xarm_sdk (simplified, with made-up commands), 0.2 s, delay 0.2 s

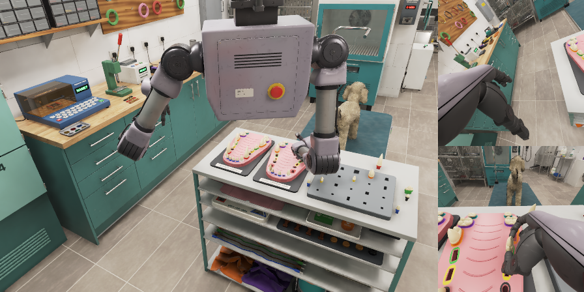R 402 -289 63, 37 38 -84, 63 -77 -7, 17, tips 16 24 109, 23 67 110, 5 44 63, -12 43 56, -28 40 51. L 445 381 298, 0 0 -100, -100 0 0, 96, tips 15 12 123, 26 -105 124, 5 -106 125, -16 -106 122, -40 -102 103. Base. Camera -872 98 922, 85 2 -52, -1 -100 -5
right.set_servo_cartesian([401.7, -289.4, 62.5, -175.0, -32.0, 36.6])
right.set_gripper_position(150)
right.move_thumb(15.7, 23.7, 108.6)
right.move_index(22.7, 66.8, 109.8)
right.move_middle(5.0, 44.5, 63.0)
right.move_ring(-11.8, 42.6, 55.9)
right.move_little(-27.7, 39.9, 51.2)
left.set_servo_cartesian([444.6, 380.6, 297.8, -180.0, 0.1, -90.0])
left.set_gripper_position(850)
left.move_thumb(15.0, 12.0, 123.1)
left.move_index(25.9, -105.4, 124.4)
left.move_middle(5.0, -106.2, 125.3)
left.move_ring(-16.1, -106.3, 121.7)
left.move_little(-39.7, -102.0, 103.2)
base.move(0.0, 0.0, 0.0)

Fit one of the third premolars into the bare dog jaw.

right.set_servo_cartesian([401.6, -289.1, 55.8, -175.0, -31.8, 36.6])
right.set_gripper_position(12)
right.move_thumb(16.8, 29.0, 107.1)
right.move_index(21.7, 60.0, 106.9)
right.move_ring(-11.6, 42.7, 55.8)
right.move_little(-27.5, 40.0, 51.1)
left.set_servo_cartesian([444.6, 380.3, 297.7, -180.0, 0.0, -90.0])
